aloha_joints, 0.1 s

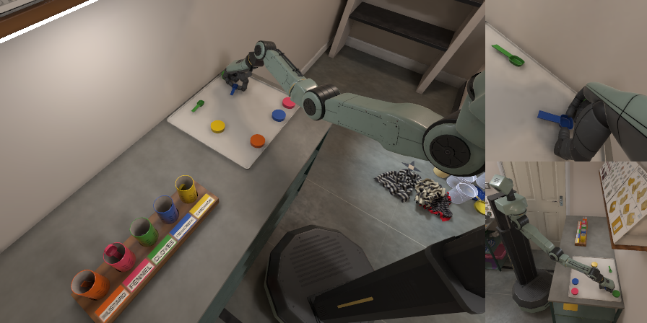R joints -11 55 38 19 -61 -32, 850 226 3, 0 1 -100, 78 62 1, 13, tips 22 32 129, 23 76 130, 8 52 88, -13 49 79. Torso joints 534. Base. Camera -76 526 822, 52 -20 -83, -31 -95 4
[-0.192, 0.963, 0.669, 0.327, -1.061, -0.553, 0.11, 0.022, 0.032, 0.129, 0.023, 0.076, 0.130, 0.008, 0.052, 0.088, -0.013, 0.049, 0.079, 0.534, 0.000, 0.000, 0.000]

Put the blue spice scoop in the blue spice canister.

[-0.193, 0.963, 0.687, 0.322, -1.078, -0.552, 0.07, 0.022, 0.035, 0.128, 0.023, 0.073, 0.130, 0.008, 0.052, 0.085, -0.013, 0.049, 0.075, 0.534, 0.000, 0.000, 0.000]
